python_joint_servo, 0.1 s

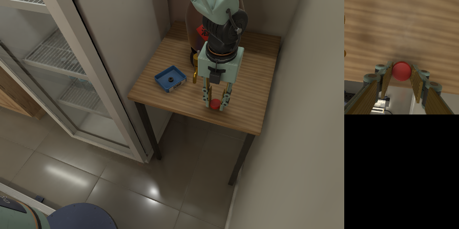R joints 35 57 95 0 29 -35, 713 -480 44, 0 0 -100, 0 -100 0, 40. Torso joints 165. Base. Camera 207 -575 720, 49 28 -83, 37 -92 -9
arm.servo_j([0.612, 0.989, 1.651, 0.000, 0.499, -0.612])
arm.gripper.move(0.040)
torso.move(0.165)
base.move(0.000, 0.000, 0.000)

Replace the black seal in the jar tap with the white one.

arm.servo_j([0.612, 0.944, 1.656, 0.000, 0.541, -0.613])
arm.gripper.move(0.031)
